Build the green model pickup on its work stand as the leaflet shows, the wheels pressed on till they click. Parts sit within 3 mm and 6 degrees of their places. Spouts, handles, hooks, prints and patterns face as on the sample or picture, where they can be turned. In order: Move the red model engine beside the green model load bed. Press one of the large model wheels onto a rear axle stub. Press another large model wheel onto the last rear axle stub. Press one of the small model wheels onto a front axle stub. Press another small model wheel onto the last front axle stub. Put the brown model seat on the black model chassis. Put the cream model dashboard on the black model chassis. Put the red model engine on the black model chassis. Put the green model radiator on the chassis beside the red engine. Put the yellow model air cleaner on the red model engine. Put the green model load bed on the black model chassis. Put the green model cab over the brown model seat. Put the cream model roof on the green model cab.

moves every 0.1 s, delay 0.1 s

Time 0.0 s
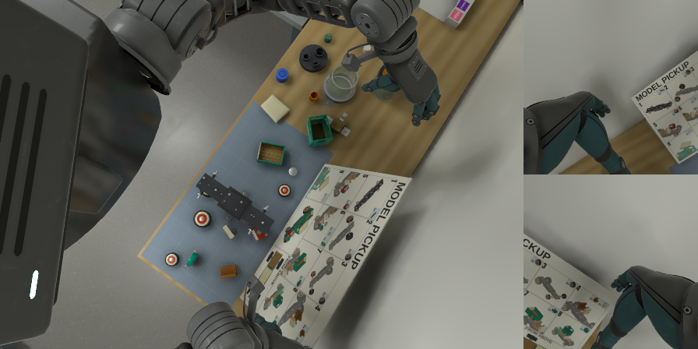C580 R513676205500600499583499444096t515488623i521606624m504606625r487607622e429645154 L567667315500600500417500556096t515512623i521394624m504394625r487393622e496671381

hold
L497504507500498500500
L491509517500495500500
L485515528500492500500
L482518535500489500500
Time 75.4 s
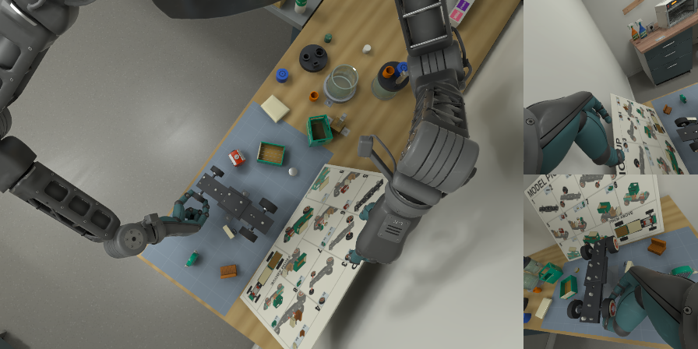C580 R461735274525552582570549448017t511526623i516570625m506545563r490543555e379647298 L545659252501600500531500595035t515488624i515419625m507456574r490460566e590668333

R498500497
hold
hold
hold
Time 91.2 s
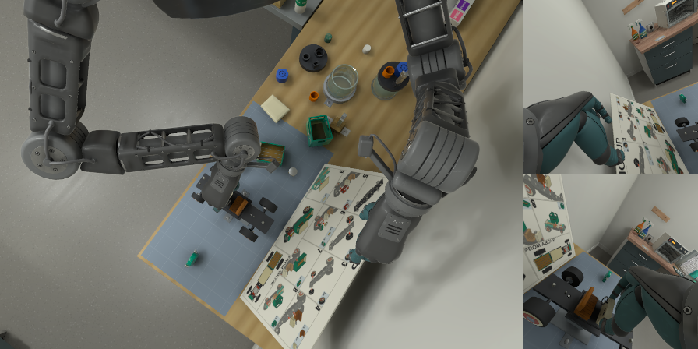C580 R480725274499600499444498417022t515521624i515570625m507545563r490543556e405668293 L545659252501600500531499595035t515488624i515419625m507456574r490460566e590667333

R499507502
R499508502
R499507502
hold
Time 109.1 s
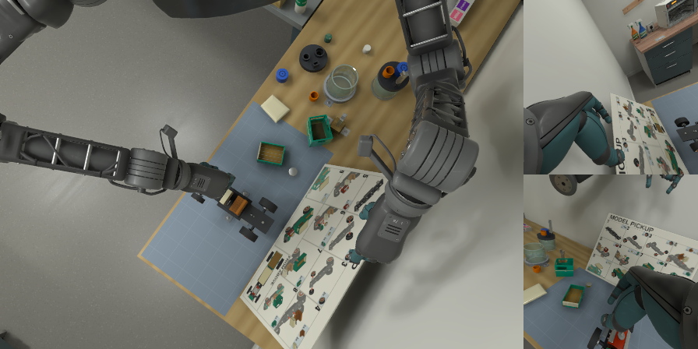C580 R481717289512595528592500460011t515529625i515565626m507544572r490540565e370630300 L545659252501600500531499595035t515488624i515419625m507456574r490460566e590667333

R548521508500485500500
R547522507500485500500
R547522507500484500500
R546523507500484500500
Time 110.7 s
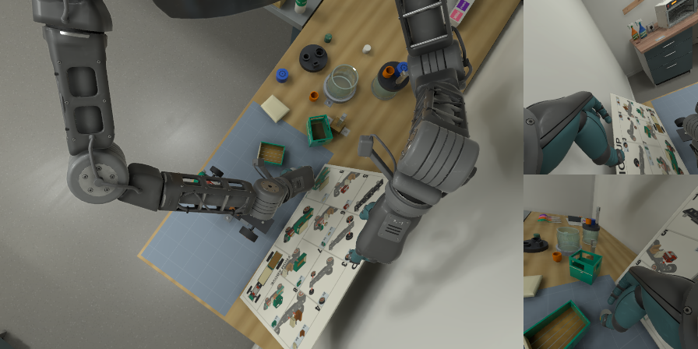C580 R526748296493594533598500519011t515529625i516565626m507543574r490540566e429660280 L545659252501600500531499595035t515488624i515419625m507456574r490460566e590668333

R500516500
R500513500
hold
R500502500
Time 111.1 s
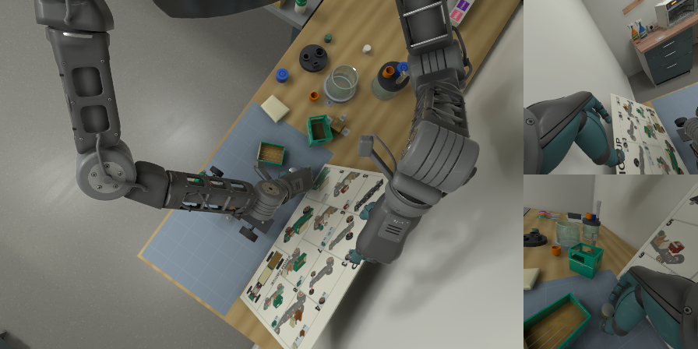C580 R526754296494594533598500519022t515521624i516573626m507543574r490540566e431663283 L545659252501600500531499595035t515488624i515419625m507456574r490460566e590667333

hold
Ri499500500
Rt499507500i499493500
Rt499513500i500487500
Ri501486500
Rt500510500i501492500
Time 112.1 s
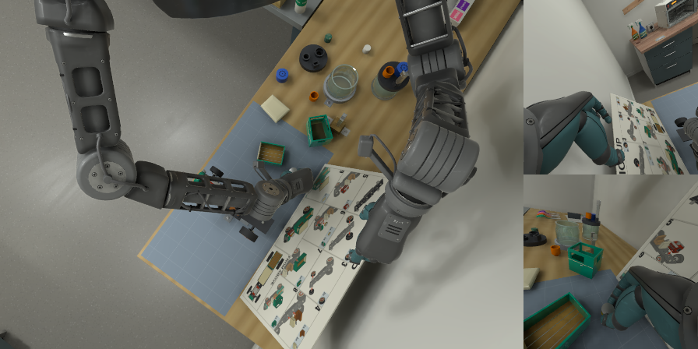C580 R527754296494594533598500519010t515529625i515564626m507544574r490540566e431663283 L545659252501600500531499595035t515488624i515419625m507456574r490460566e590667333

R499499500m500500497r500500497
R499488500m500500497r500500497
R498475500500498500500t500510497i501489497m500500497
R489465496499494500500t501506499i501493499m500500497r500500497
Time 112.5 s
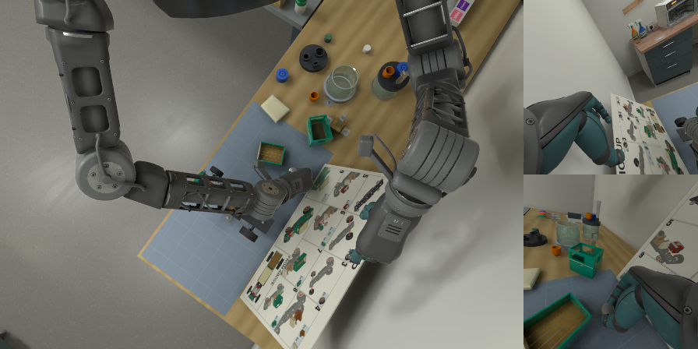C580 R526753296493594533598500519010t515529624i515563625m507544570r490540562e430662282 L545659252501600500531499595035t515488624i515419625m507456574r490460566e590667333

R478460494499491500500m500500497r500501497e476474487
R466461491499490500500e469474490
R460466489500489500500t500508498i501492498m500501498e465477495
R457470489501489500500t500509497i501491497m500501498r500501499e465479499
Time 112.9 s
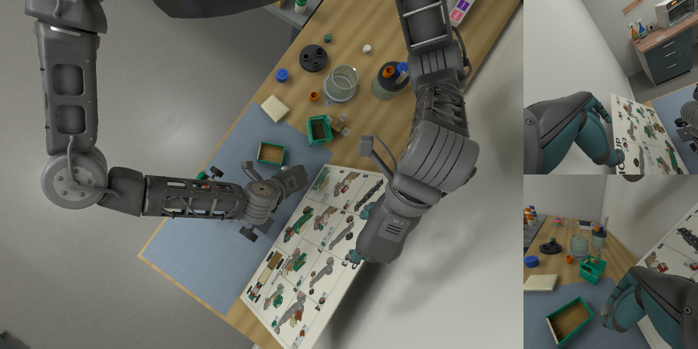C580 R518737293490595530595500530011t515528624i515563626m507544567r490541558e420652277 L545659252501600500531500595035t515488624i515419625m507456574r490460566e590667333

R456471488500489500500t500511497i501490497m500501498
R455472488500489501500t501512497i502489496m500500498r500501498
R454473488501489501500t501513497i502488496
R454474487501489501500e470479506
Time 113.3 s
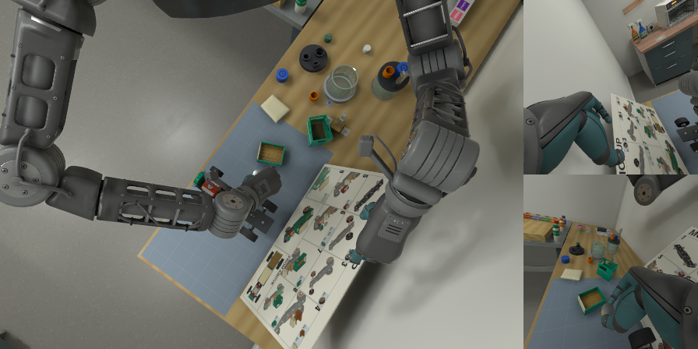C580 R496723288485595528589501546011t515528624i515563625m507545564r490542557e402642279 L545659252501600500531500595035t515488624i515419625m507456574r490460566e590667333

R453476487501489501500m499500499
R455483488501490501500t501512497
R459492490501491501500
R473505493501492501500
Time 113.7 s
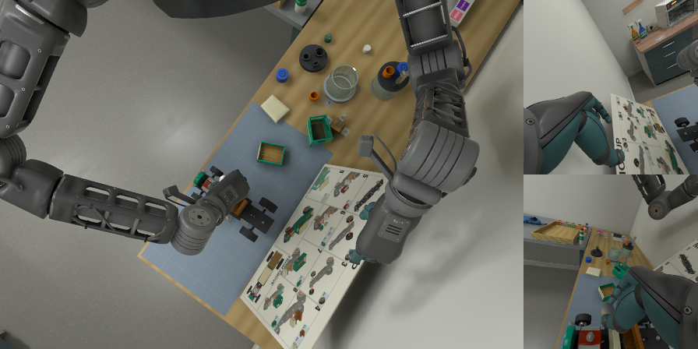C580 R479715283481595526582501558010t515529624i515563625m506545563r490543556e393636281 L545659252501600500531500595035t515488624i515419625m507456574r490460566e590667333

R488515496500494501500
R498514499t501509498i501492498
Rt501505499i501495499m500500501r500500501
Rt501506499m500500502r500500502
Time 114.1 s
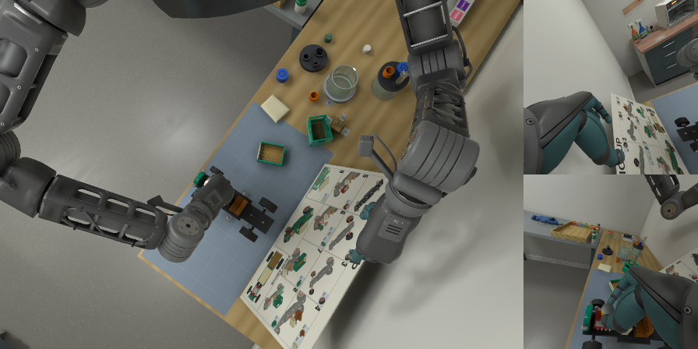C580 R471718281478594524576501565010t515528624i515563625m506545563r490543556e391637283 L545659252501600500531499595035t515488624i515419625m507456574r490460566e590667333

R500500500m500500503
Rr500499502
R500502500
R500503500501500500500
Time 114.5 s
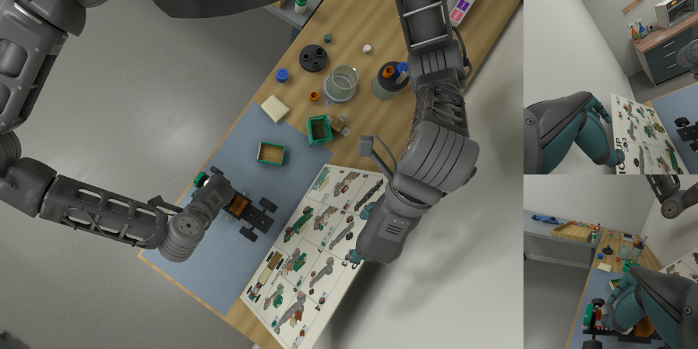C580 R471718281478594524576502565011t515528624i516564626m506545565r490542558e391637283 L545659252501600500531499595035t515488624i515419625m507456574r490460566e590667333

R501503500
R501503500
R500504500
R500504500
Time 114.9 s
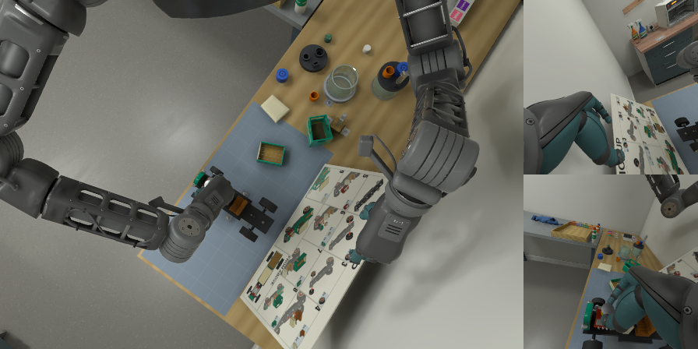C580 R471720281478594525576501565011t515528624i516564626m506545566r490542559e392638283 L545659252501600500531499595035t515488624i515419625m507456574r490460566e590667333

R500504500
R500504500
R499505500
R498506500i500493498
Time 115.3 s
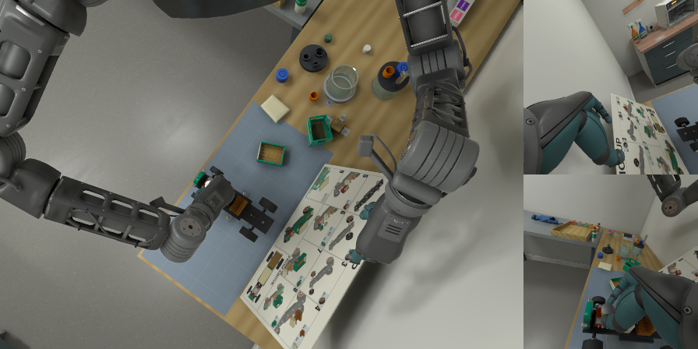C580 R471721281478594525576501565011t516528624i516564626m506545566r490542559e392639283 L545659252501600500531499595035t515488624i515419625m507456574r490460566e590667333

R498506501t500508498i501492498
Rt500508498i501491498m500500499r500501499
Rt500510497i501490497m500500498r500501498
Rt500510497i501489497
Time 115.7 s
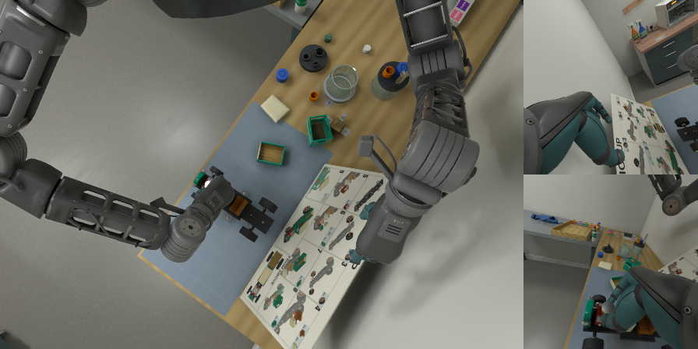C580 R471723281478594525576501564010t516530624i515564626m506545565r490542558e392639283 L545659252501600500531500595035t515488624i515419625m507456574r490460566e590667333

R499502501t500508498i501491498
R499501500t500503500i501497500m500500501r500500501
R500500500t500499500i500501500
R500498500t500496500i500503500e501496498
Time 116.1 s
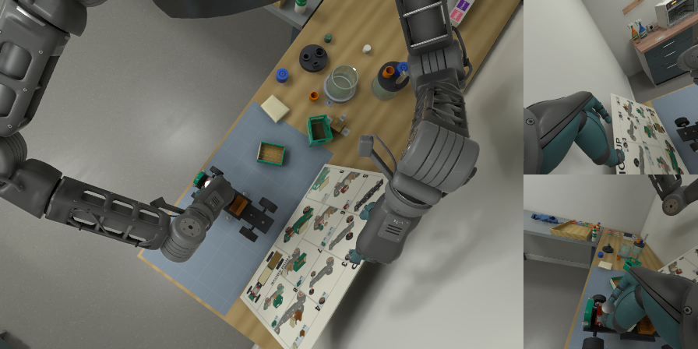C580 R471723281478594525576501564010t516530624i515564626m506545564r490543557e392639283 L545659252501600500531499595035t515488624i515419625m507456574r490460566e590667333

R500496500t500495500i500505500
R500491500499501499500t500493500i500507499m500500502r500498504
R500486500498501499500t500496500r500499505
R499486501495503497500i500502499m500499507r500499505
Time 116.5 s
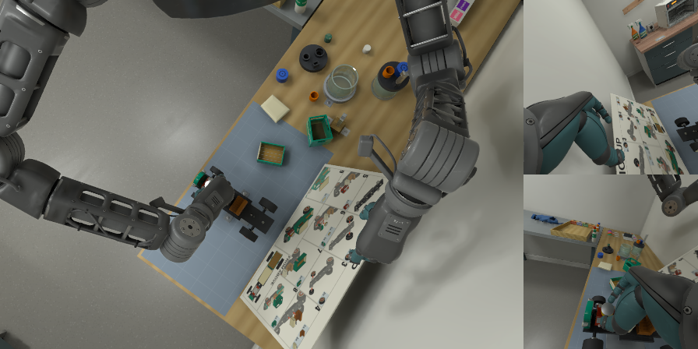C580 R471720281479595524577501564019t515524624i515570625m506545566r490541560e391637283 L545659252501600500531499595035t515488624i515419625m507456574r490460566e590667333

R499489501491505494500m500499507r500499504
R498490502489506492500r500499503
R498491501489507492500
R498495500490507492500m500500502
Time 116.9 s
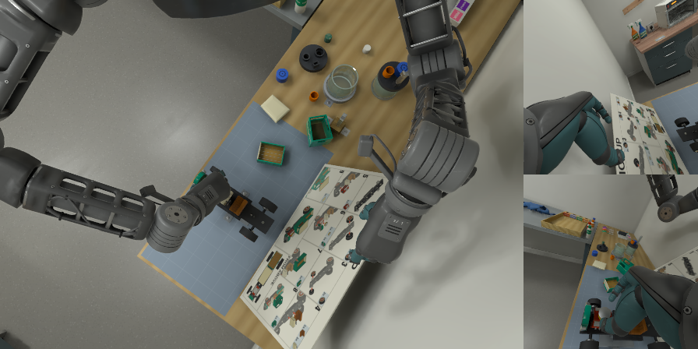C580 R471716281486598515581502559020t515522624i515571625m506543573r490540565e384634287 L545659252501600500531500595035t515488624i515419625m507456574r490460566e590667333

R498501500491506492500r500500501
R499505501493504494500
R499506501495503496500
R500504500497502498500
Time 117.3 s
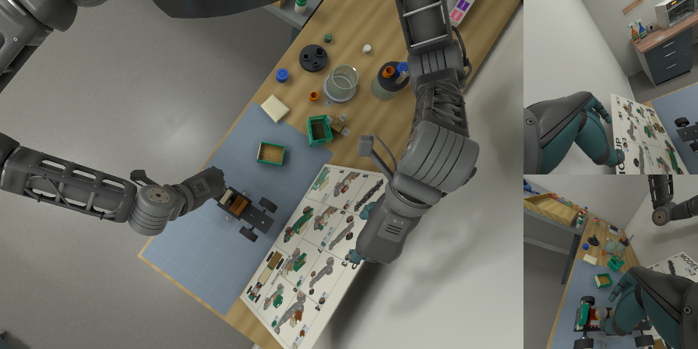C580 R471716281498600502586501552020t515522624i515571625m506543574r490540566e376632293 L545659252501600500531499595035t515488624i515419625m507456574r490460566e590667333

hold
R500501500
hold
hold
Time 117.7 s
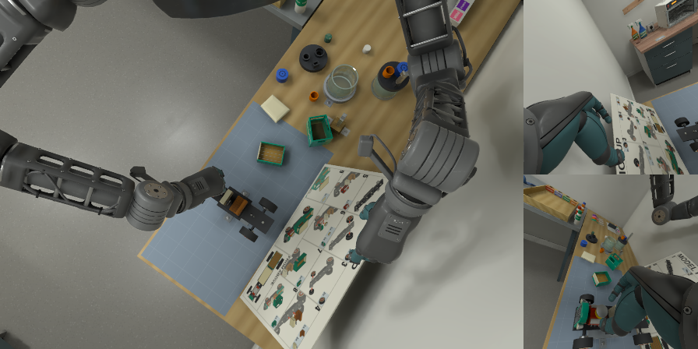C580 R471717281500600500586501550020t515522624i515571625m506543574r490540566e375632294 L545659252501600500531499595035t515488624i515419625m507456574r490460566e590667333

hold
Rt500504500i500497500
hold
Rt500504500i500497500
Rt500503500i500497500
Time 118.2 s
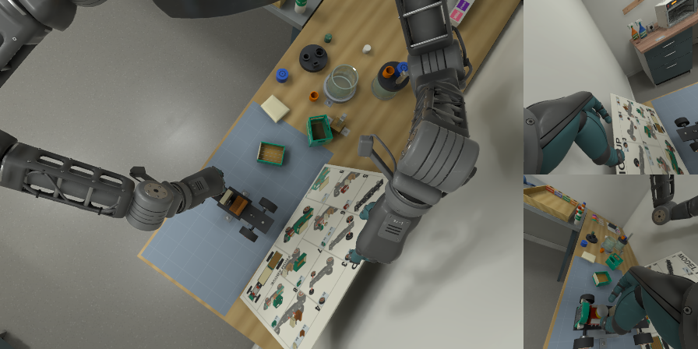C580 R471717281500600500586501550016t515526624i516569625m506543574r490540566e375632294 L545659252501600500531499595035t515488624i515419625m507456574r490460566e590667333

Rt500503500i500497500
Rt499503500i499497500
Rt499503500i499497500
Rt500503500i500497500
Rt500503500i500496500
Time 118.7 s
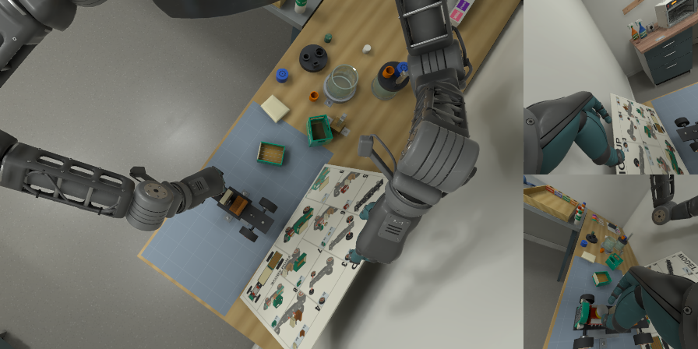C580 R471717281500600500586501550009t515530624i515565625m506543574r490540566e375632294 L545659252501600500531499595035t515488624i515419625m507456574r490460566e590667333

Rt500498500i500496500
Ri500496500
Ri500496500
Ri500496500
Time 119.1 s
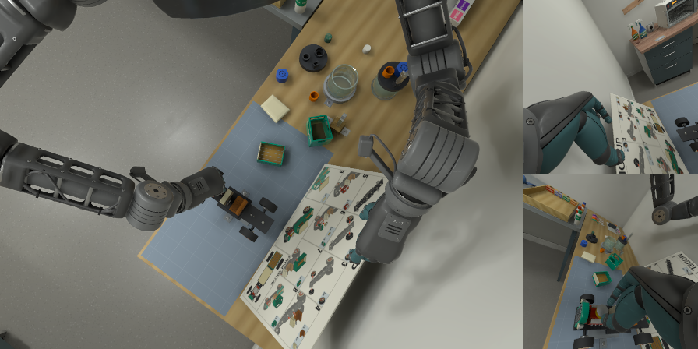C580 R471717281500600500586501550008t515529624i515561625m506543574r490540566e375632294 L545659252501600500531499595035t515488624i515419625m507456574r490460566e590667333

Ri500496500
Ri500496500
Ri500495500
hold
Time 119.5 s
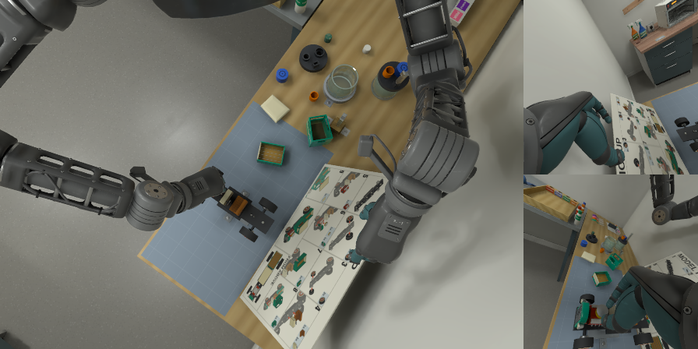C580 R471717281500600500586501550007t515528624i516556625m506543574r490540566e375632294 L545659252501600500531499595035t515488624i515419625m507456574r490460566e590667333

Ri500495500
Rt501504500i501497499m500500499
Rt501511498i502491497m500500498r500500498
Rt500505500i500498499m500501500r499500500
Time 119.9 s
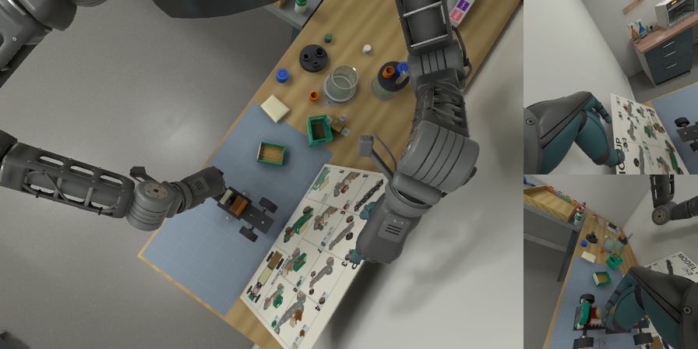C580 R471717281500600500586501550002t515530624i517551625m506543574r490540566e375632294 L545659252501600500531499595035t515488624i515419625m507456574r490460566e590667333

Rt499504501m500500501r500500501
R500502500t500503501r500500501
R500508500t500505500
R499510501t500507499
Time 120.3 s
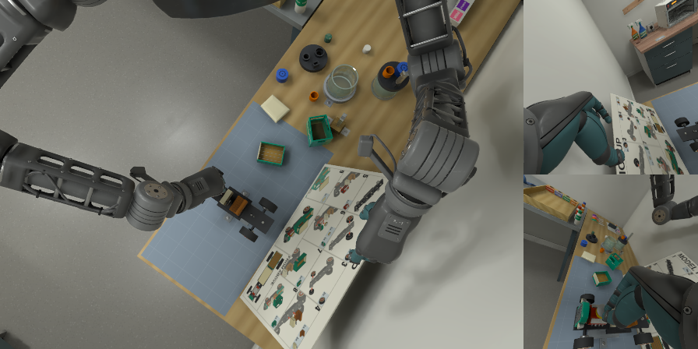C580 R471717281500600500586501550000t515535625i517547624m506543575r490540566e375632294 L545659252501600500531499595035t515488624i515419625m507456574r490460566e590667333

R499508501t500507499
R498506501t500507500
R497508502t501504499i500501500
R497508503t501505498i500499500m500500499r500500499
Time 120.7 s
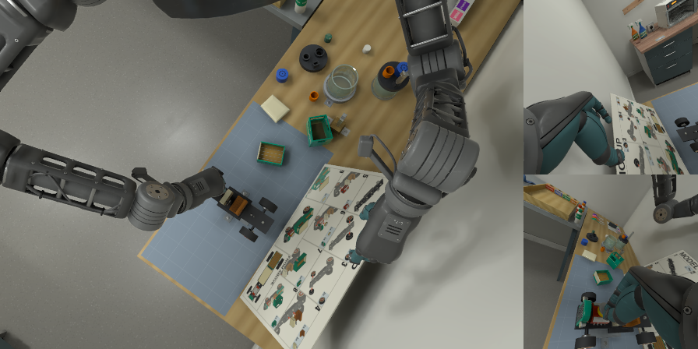C580 R471720281500600500586500550000t514537626i517548625m506543575r490540566e376634294 L545659252501600500531500595035t515488624i515419625m507456574r490460566e590667333

R497508503t501503499i500503501
Rt501509497i500497499
Rt502515496i502492497m500500497r500500498
Rt501511497i501495498r500500497
Rt501511497i501494498m500500497
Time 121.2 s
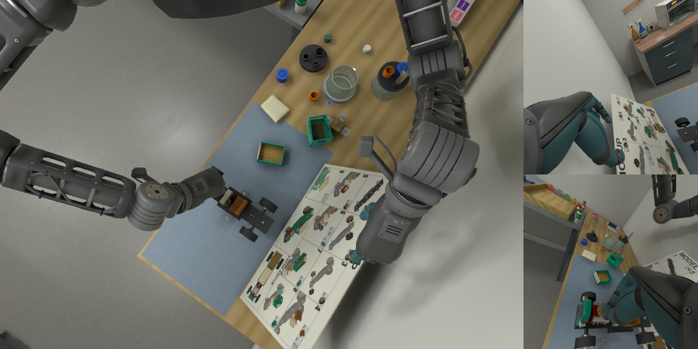C580 R471720280500600499587500550000t514538625i518548624m506544572r490540564e376634294 L545659252501600500531500595035t515488624i515419625m507456574r490460566e590667333

Rt501506498i499499500m500500498r500501498
Rt501506498i499501500m500500499r500501500
R498505501t501503499i499504501m500500501r500500501
R500502500500500500500t501489501i498519504m500500502r500499502
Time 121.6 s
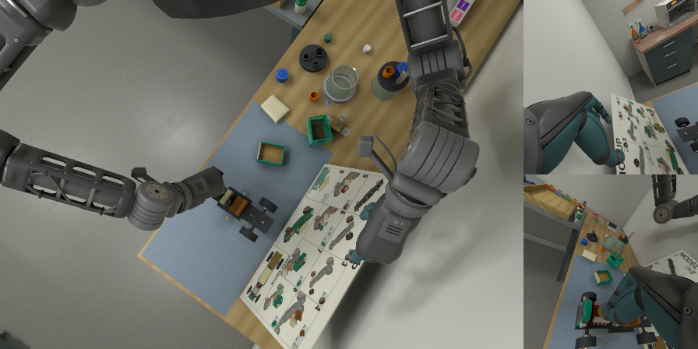C580 R470720281500600500586500550000t514537625i517547624m506544570r490541562e376634295 L545659252501600500531500595035t515488624i515419625m507456574r490460566e590667333

R501499499t501474500i497533503m500500504r500499503
R501497499t501469499i497540501r500500503
R501492500500499500500i499533497e500494498
R501483501500496501500i500516497
